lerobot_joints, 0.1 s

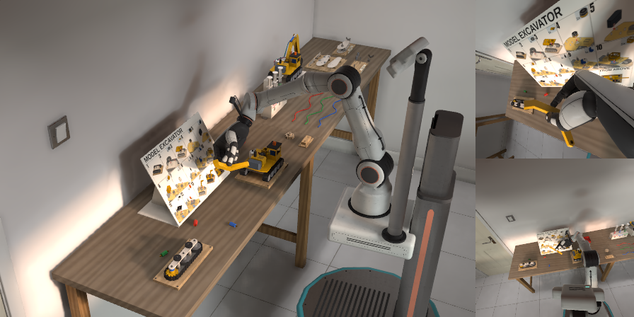R joints 8 19 101 34 79 -21, 606 168 181, -35 88 -33, 77 8 -63, 4, tips 23 48 177, 23 84 178, 10 64 88, -14 61 79, -31 59 72. Torso joints 426. Base. Camera -174 2011 1447, 31 -79 -53, -93 -37 0
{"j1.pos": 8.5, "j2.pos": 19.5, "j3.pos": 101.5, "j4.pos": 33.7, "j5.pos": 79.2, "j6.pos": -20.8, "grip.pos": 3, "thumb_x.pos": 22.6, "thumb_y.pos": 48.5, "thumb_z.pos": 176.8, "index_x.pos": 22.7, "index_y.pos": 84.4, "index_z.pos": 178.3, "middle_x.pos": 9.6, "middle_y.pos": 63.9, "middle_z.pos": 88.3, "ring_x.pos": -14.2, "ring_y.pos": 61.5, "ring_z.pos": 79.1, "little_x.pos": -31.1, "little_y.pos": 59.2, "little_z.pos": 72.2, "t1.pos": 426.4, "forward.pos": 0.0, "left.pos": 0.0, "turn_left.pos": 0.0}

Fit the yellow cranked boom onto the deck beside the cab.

{"j1.pos": 10.5, "j2.pos": 18.1, "j3.pos": 104.6, "j4.pos": 34.7, "j5.pos": 79.7, "j6.pos": -15.3, "grip.pos": 0, "thumb_x.pos": 23.6, "thumb_y.pos": 58.0, "thumb_z.pos": 174.4, "index_x.pos": 23.7, "index_y.pos": 73.4, "index_z.pos": 174.3, "middle_x.pos": 9.5, "middle_y.pos": 64.0, "middle_z.pos": 88.3, "ring_x.pos": -14.4, "ring_y.pos": 61.7, "ring_z.pos": 78.1, "little_x.pos": -30.4, "little_y.pos": 59.1, "little_z.pos": 72.3, "t1.pos": 426.4, "forward.pos": 0.0, "left.pos": 0.2, "turn_left.pos": 0.0}
